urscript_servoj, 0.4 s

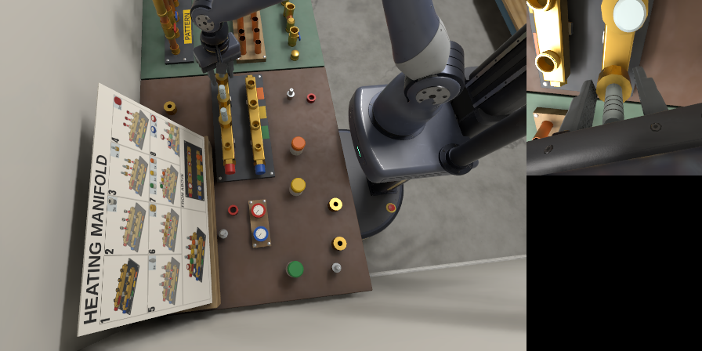R joints 19 48 76 0 57 -132, 543 -166 108, -1 0 -100, 92 39 -1, 43. Torso joints 519. Base. Camera 507 369 801, -6 -31 -95, -99 12 3
servoj([0.3312, 0.8296, 1.3265, -0.0030, 0.9922, -2.3043])
rq_move(154)
set_torso([0.519])
set_base([0.000, 0.000, 0.0000])

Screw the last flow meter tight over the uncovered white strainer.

servoj([0.3318, 0.8293, 1.3286, -0.0001, 0.9869, -2.3109])
rq_move(194)
set_base([0.000, 0.000, 0.0001])
